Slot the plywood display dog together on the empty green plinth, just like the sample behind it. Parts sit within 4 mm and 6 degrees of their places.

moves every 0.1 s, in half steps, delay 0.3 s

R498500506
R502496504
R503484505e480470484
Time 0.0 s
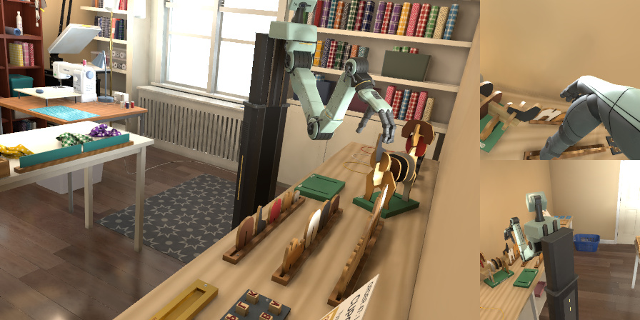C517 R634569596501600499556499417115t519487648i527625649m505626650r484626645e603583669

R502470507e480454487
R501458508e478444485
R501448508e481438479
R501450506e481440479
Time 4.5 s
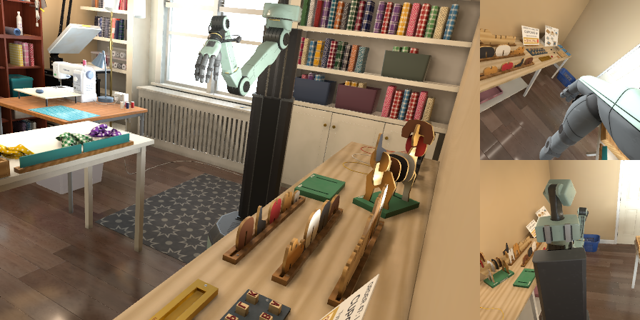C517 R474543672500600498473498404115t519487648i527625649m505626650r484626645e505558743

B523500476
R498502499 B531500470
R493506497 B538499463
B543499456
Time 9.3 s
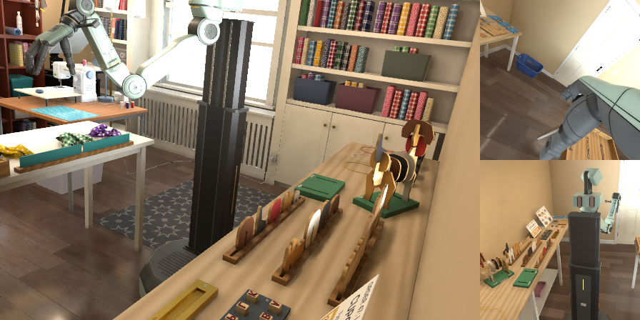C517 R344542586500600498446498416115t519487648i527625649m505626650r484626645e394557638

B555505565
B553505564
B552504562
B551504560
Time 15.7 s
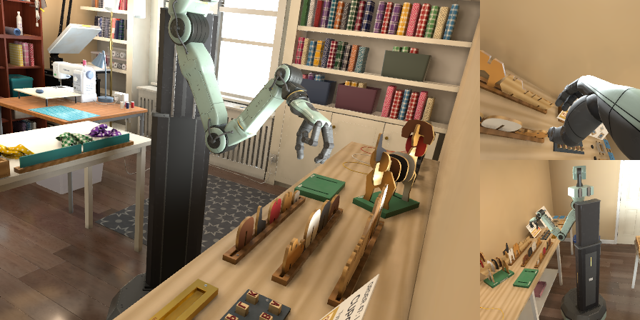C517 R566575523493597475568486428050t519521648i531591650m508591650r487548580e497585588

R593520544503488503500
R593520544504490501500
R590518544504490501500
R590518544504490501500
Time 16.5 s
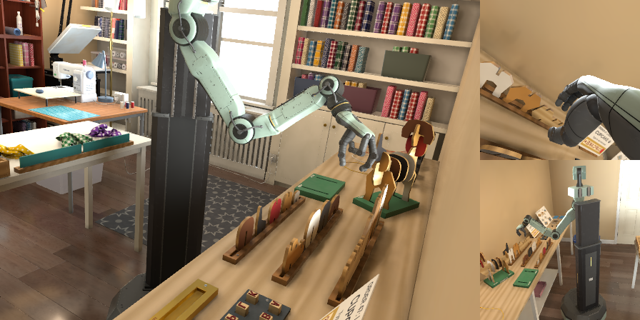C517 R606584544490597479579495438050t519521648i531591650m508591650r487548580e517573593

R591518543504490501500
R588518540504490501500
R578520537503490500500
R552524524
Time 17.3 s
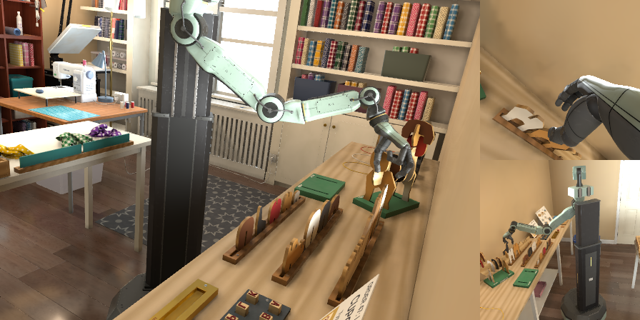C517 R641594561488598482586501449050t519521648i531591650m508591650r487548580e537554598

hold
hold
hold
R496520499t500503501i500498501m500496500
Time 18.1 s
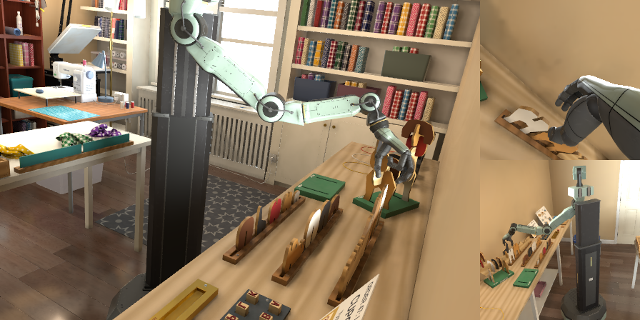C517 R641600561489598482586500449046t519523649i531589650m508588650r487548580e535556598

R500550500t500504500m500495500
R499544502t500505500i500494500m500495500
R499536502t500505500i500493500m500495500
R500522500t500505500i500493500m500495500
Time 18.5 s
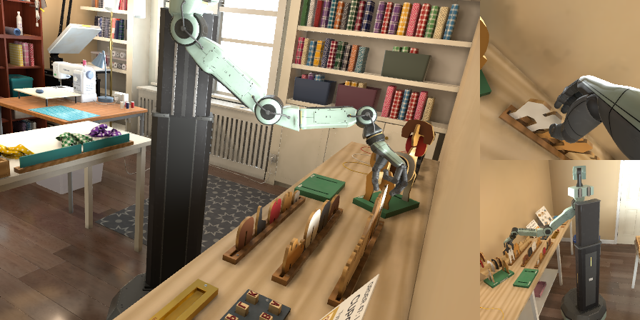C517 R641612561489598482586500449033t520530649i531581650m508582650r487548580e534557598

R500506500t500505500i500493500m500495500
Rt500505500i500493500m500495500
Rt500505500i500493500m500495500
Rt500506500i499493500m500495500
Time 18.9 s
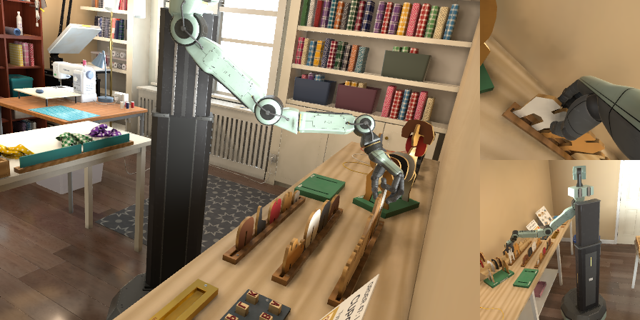C517 R641617561489598482586500449020t520535649i531574650m508576650r487548580e534557598

Rt500506500i499493500m500495500
Rt500506500m500494500
Rt500501500i500498499m500494500
R498500499500498500500t500500499m500494500
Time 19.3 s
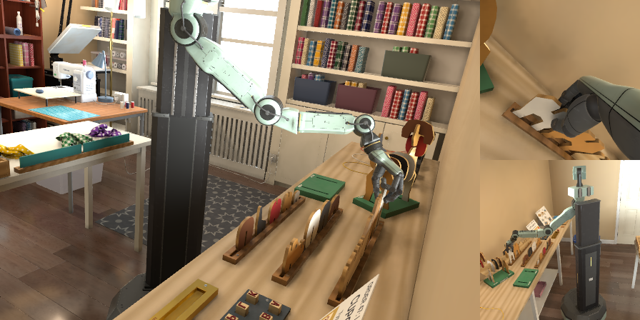C517 R641617561489598482586500449008t520541649i531566651m508570650r487548580e534558598

Rt500511497i499492497m500497498r500500499
Rt502527491i497485495m499492495r500500497
Rt504540483i495480492m499487491r500500496
Rt505542480i494478490m498483490
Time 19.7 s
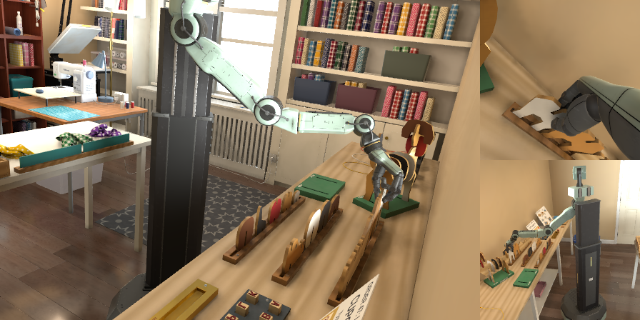C517 R641617561489598482587500450006t520540649i531565650m508565651r487548580e534558598

Ri494477490r500500496
R500496500t506540481
R499476502r500500497
R497450503r500500497
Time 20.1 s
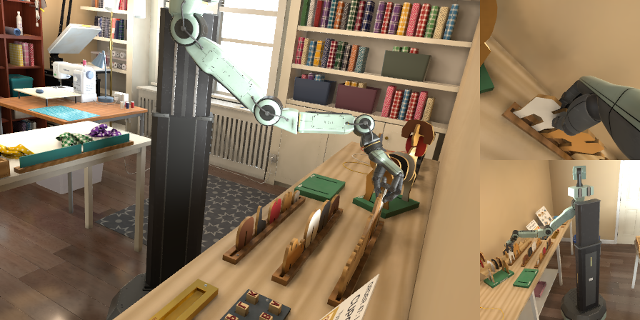C517 R641617561490598482587500450002t519543649i532564651m502564649r487548576e533558598

R494428511500496500500
R487418523500490500500t504542480r500501497
R476426540500484500500
R466440555500478500500t503542480i492477489m505484491r500501497
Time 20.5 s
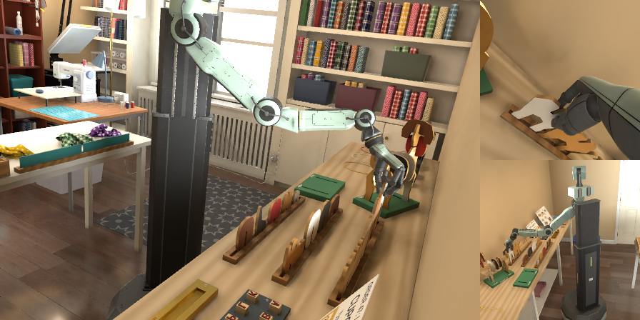C517 R640607562490598482587500451002t520542649i534563651m502564649r487548572e533559599

R456458570500472503500
R452474582500466503500r499501498
R448486587502462501500
R447490588502462501500r500502499
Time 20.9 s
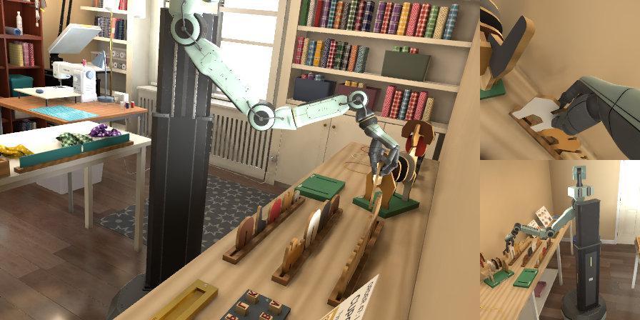C517 R633594574494598480594499466002t519543649i530564651m502564649r487550569e527566603

R449492590500464503500
R451494589500464503500
R460498588502462501500t503541481m505483490
R467500589502462501500
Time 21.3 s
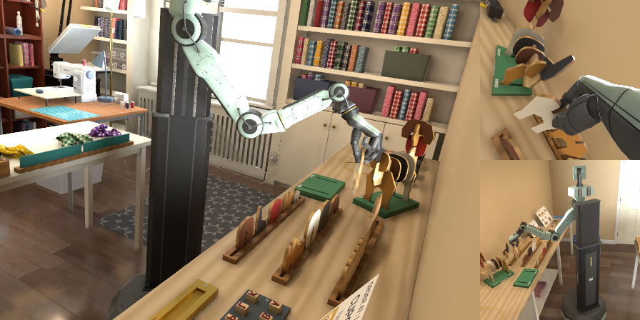C517 R622591593499598479600499493002t519543649i528565651m502564649r487551567e517576608

R474504590500464503500
R483506591502464501500m502484491
R493510592502462501500
R500514590502462501500
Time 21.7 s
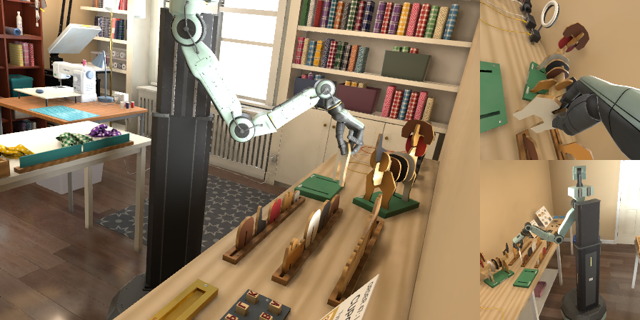C517 R614591612505598479598500521002t518543649i528564651m505564649r487552567e511580613

R508518592502462501500m505483490
R516520592502464501500
R521522592502464501500
R527524591503462500500
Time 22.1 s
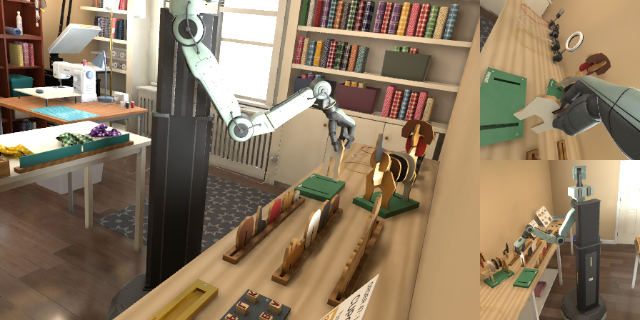C517 R614594632510598481588500548002t517543649i528564651m502564649r487552567e510580618

R531526592501462498500
R533526590501464498500t503541481i497475489
R531524589503466500500
R529524582503466500500
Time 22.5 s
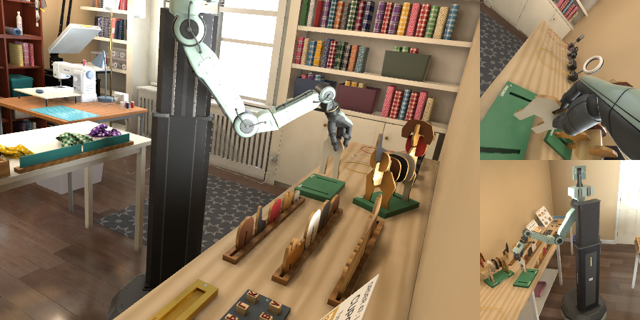C517 R620599652514598484571501571002t517543649i528564651m502564649r487552567e516576623

R522528562501474498500
R512530536501486498500
R504520514501494498500
R502506501
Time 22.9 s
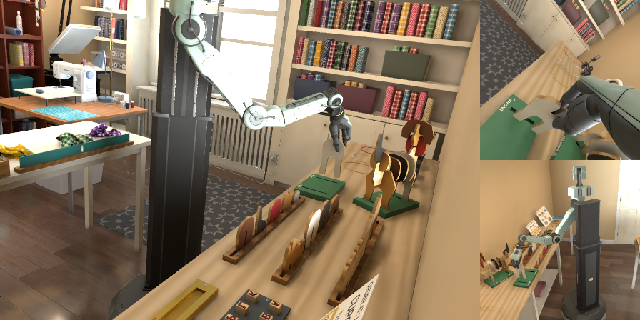C517 R626605670517598488552501585002t517543649i529564651m503564649r487552567e523569629

R500500500
hold
hold
R497504500506500502500
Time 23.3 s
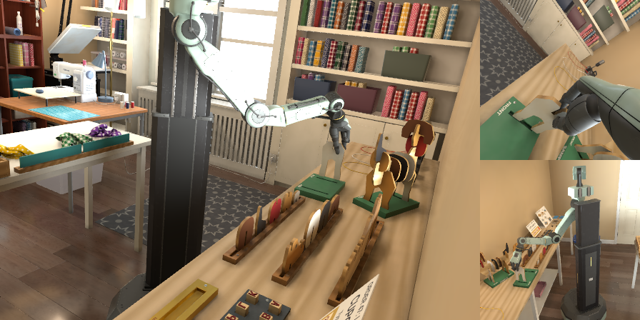C517 R627608672518598489550500587002t517543649i529564651m503564649r487552567e524568630

R496510502509500505500
R496518502506500505500
R499524502t502541481i495475488m504482490
R500526500
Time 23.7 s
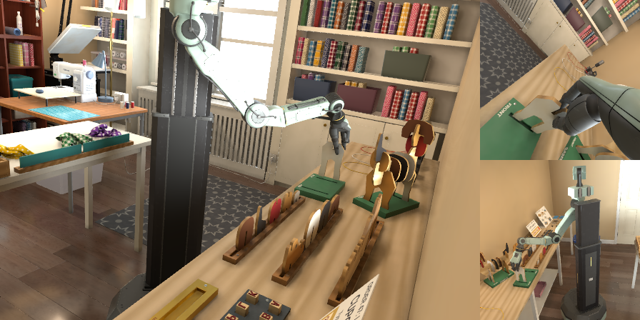C517 R626609672516598493550498587002t517543649i529564651m503564649r487552567e524568629

R497522500
R496526499i493475487m501485492
R494530501m501486493
R492530504
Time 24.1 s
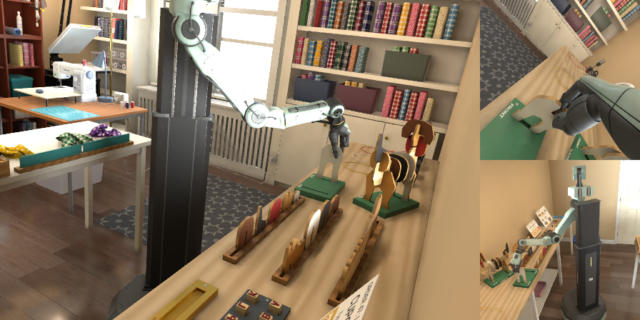C517 R627613672516599494550497587002t518542649i531563651m506564649r487552567e523569628

R491528505t507541481i494479491m501484491
hold
hold
R492508504498500496500i497477489
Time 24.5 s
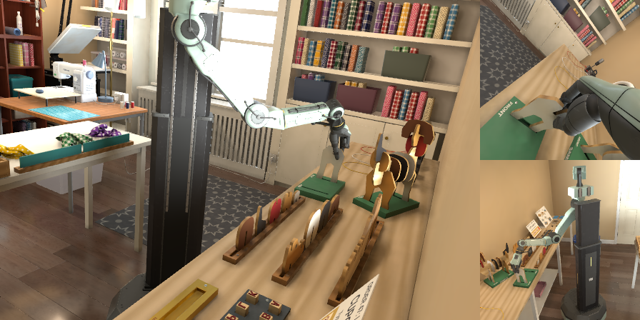C517 R627615672517598494551497586002t516543649i531563651m507565649r487552567e524569628

R492498504496502492500
R489496507493502489500
R487496507493500489500
hold
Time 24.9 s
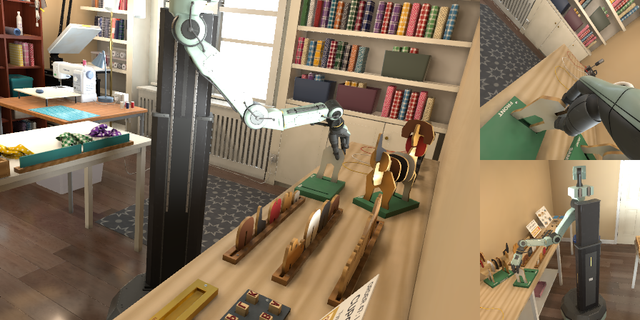C517 R627614672519598493551496586002t515543649i531563651m502565649r487552567e521571629

hold
R497504500500500500500
hold
hold
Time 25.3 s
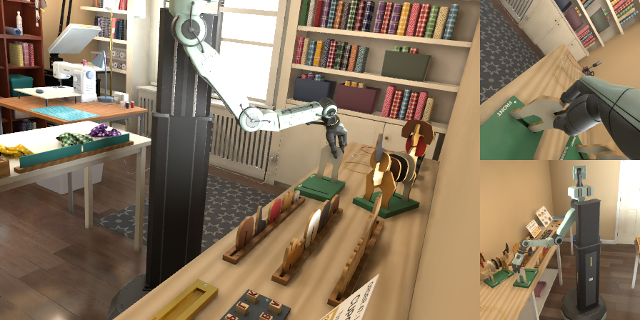C517 R625613673524597490551496586002t516543649i532563651m502565649r487552567e518573629

R499500502498500499500
R500500500498502496500
R502502501
R502504501t507541481m505483490
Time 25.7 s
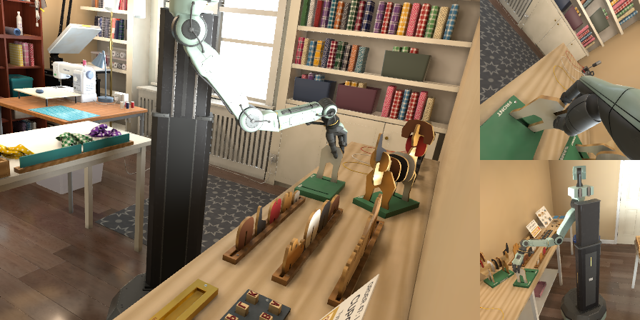C517 R625613673524596489552496586002t516543649i532563651m502565649r487552567e518573629

R501508498
R500512497
R498516499
R500518500
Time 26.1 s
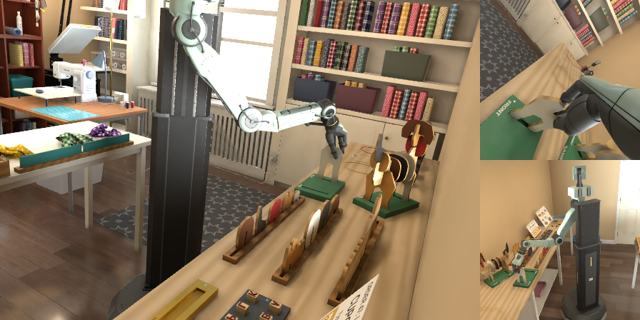C517 R626615673526596489552496585002t516543649i532563651m501565649r487552567e517574629

R500512500m505482490
hold
hold
Rt506541481i493476489m502482490
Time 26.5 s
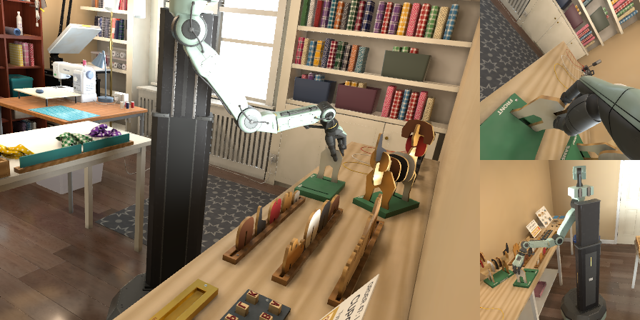C517 R626617673526596489552496585002t516543649i532563651m502565649r487552567e517574629

Rt504532487i494482492m502485492
Rt501511497i498494498m500495498
R498504499t501500500i501500500m496500500
R498502499t501499500i502501500m497501500
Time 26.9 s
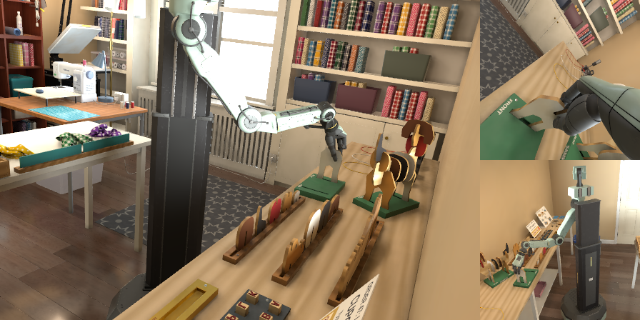C517 R626617673526596489552496585002t516543649i530564651m509565649r487552567e517574629

R500502497
Rt501500500i501501500m499501500
R498500499t501498500i500503500m499503500
Rt502495499i500508499m499508500r500499504
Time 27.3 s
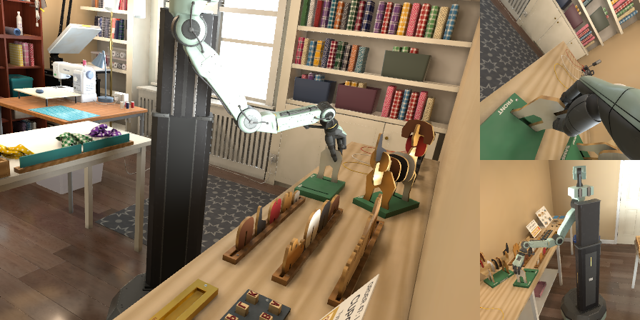C517 R626617672526596489552496585007t516540649i532565651m505567650r487552567e517575629

Rt503493499i499514499m501512500r500498506
Rt502495499i499511499m502510500r500499506
Rt501502500i499502500m503501500r500499507
R500482500t501500500i499500500m502501500r500499506
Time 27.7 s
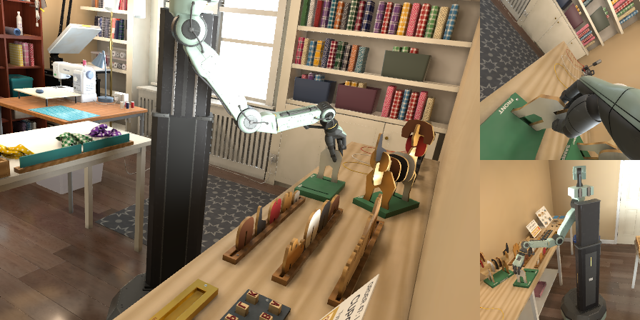C517 R625617672526596489552496585018t518536649i532572650m505574650r487551570e517575629

R500458500t501497500i500503500m501503500r500498505
R499436494500502500500m501504500r500499503
R496424486500504500500
R489430460498514499500i500501500
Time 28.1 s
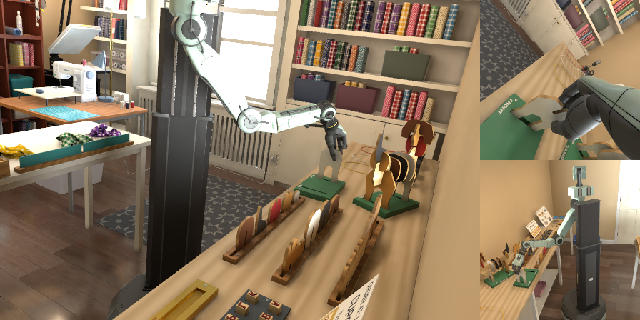C517 R625613672526596489552496585024t519535648i531577650m507578650r487549578e517574629

R481450431496524499500
R476468412496530499500
R474476405494532498500
R475482403494532498500
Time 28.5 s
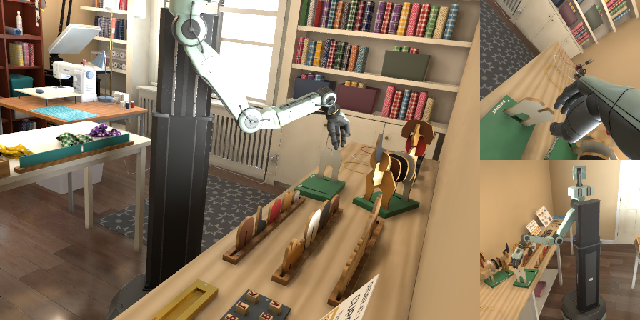C517 R623599664526596485560496580030t520532648i531581650m508581650r487548579e516575627

R477482402493534499500
R478484403493534499500
R479486401494534498500
R485488398493534499500
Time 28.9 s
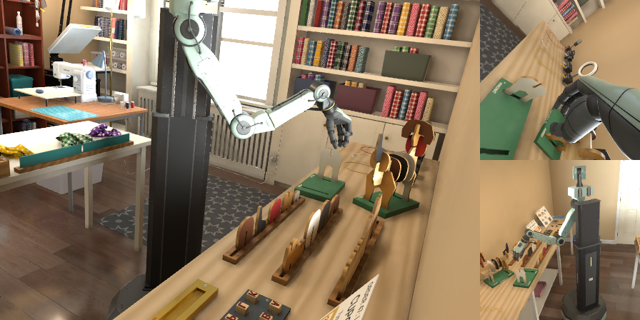C517 R618594642523594476578497563030t520532648i531581650m508581650r487548579e510581622

R490492397494534501500
R496494397494536501500
R499498396493536499500
R503500397492534501500
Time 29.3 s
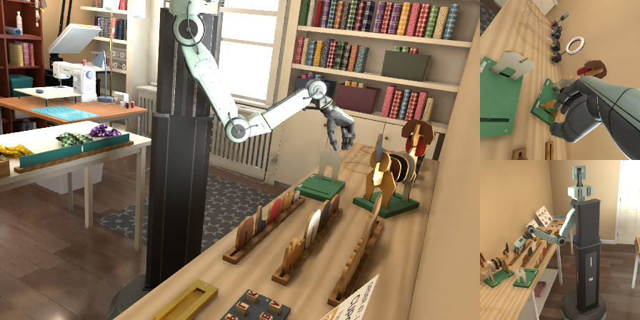C517 R614591620517593468591498541030t520532648i531581650m508581650r487548579e507583617

R507502398492534501500
R513504398493534499500
R517510399494534501500
R520512398493532502500
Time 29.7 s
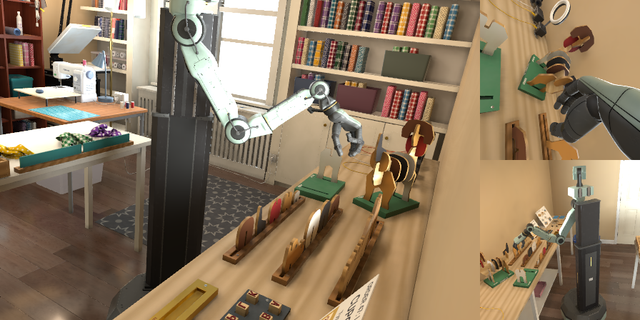C517 R614591597507592461599499516030t520532648i531581650m508581650r487548579e509582612

R522512399492532501500
R522512399492534501500
R522512399494534501500
R523512398494532501500
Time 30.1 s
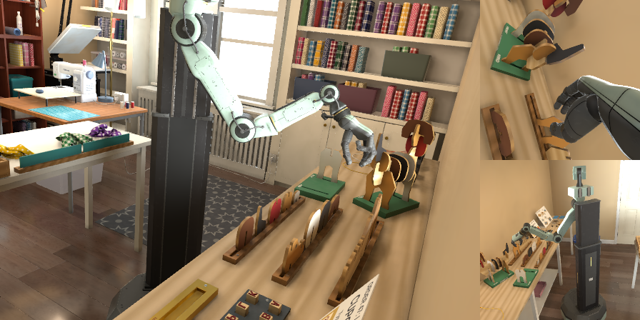C517 R618593575495590457600501491030t520532648i531581650m508581650r487548579e514578606

R523512398493532499500
R522512402493530499500
R521512407494528501500
R517520431494522501500
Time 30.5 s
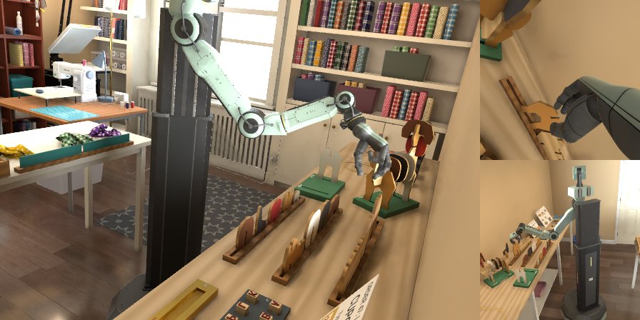C517 R623595553483588456594501466030t520532648i531581650m508581650r487548579e523570600

R510528462496512499500
R503524484
R500508497498500499500
hold
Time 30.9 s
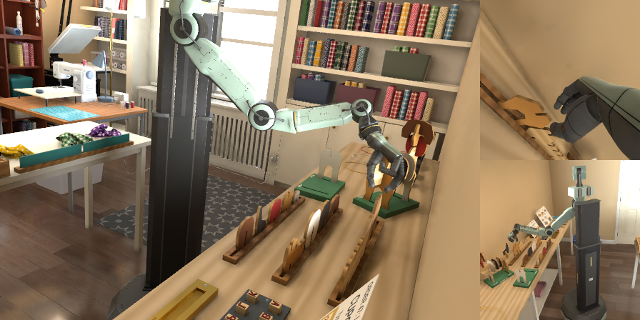C517 R626600538475587457587501451030t520532648i531581650m508581650r487548579e530562594

R500500500
Ri500499500m500499500
R501516498t500503500i500495500m500496500
R501534498t500504500i500494500m500495500
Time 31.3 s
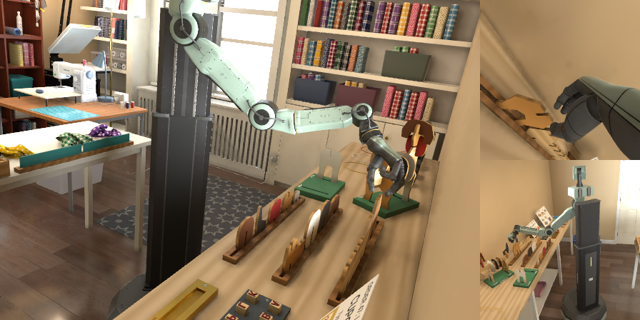C517 R626601537475586456587500451030t520532648i531581650m508581650r487548579e529562594

R498548499i500494500m500495500
R500552500t500503500i500494500m500495500
R500550500t500503500i500494500m500495500
R500542500t500503500i500494500m500495500
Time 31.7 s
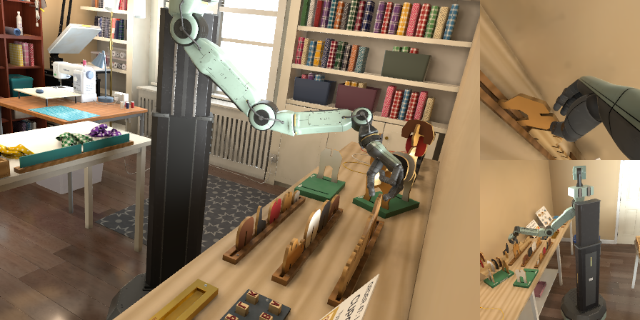C517 R626607537475586456587500450022t520535648i531575650m508576650r487548579e529562594

R500528500t500503500i500494500m500495500
Rt500504500i500494500m500495500
Ri500494499m500495500
Rt499504500m500495500
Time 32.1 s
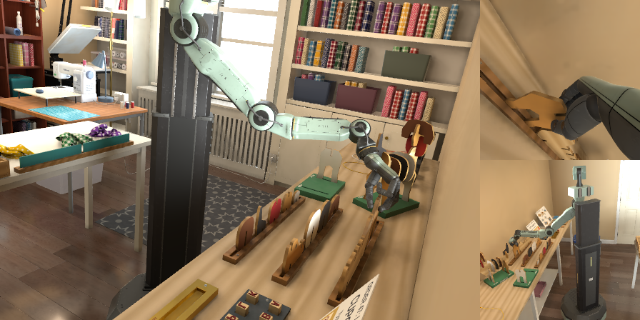C517 R626617537475586456587500451012t520538648i531568650m508570650r487548579e529562594

Rt499499500i499498499m500495500
Rt501510497i498494498m500496498r500500499
Rt503525491i497488495m499491494r500500497
Rt505538483i496482492m498486490r500500496
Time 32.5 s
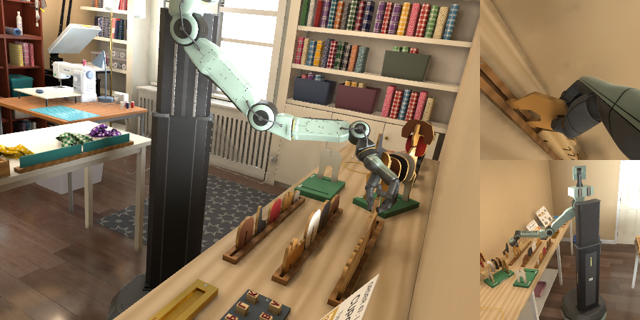C517 R626617537475586456587500451006t520539649i532565650m508565650r487548579e529562594

Rt504537483i495481492m498485491
Rt504537483m499484491r500500497
Ri494480491r500500497
R499482502t506536484r500500497
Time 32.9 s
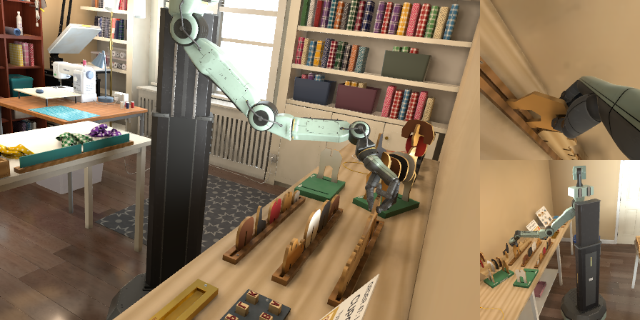C517 R626617537475586456587500451003t520542648i532564650m506564649r487549576e529563594

R499458504r500501497
R500448528500490500500r500501497
R502452558500476500500
R503464577500466500500r500501497
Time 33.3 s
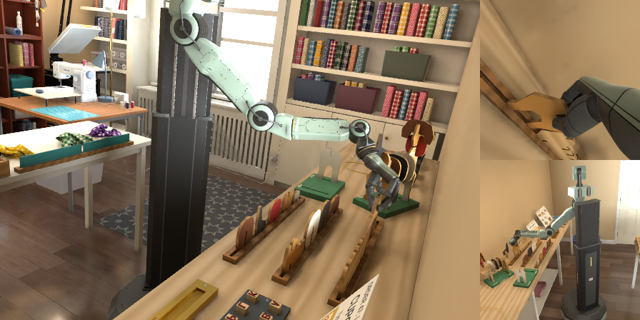C517 R626613537476586456587500451002t519542648i530564650m506564649r487549572e528563594

R505472586500464500500
R505478586500464503500
R505478586500462503500t504536484m501485492r499502498
R502480584500462500500
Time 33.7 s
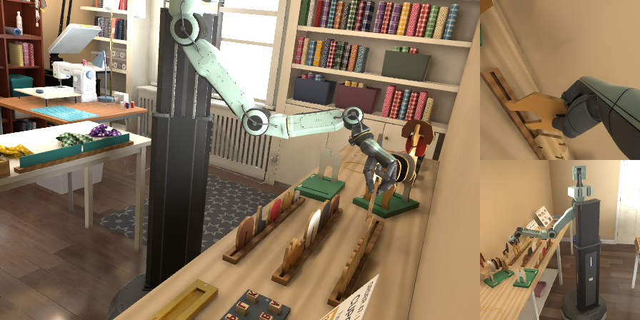C517 R627604552487587452596499471002t519542648i530564650m506564649r487550569e522570600

R496484584500464500500
R491488585502464501500
R486492584502462501500
R479498581502462501500
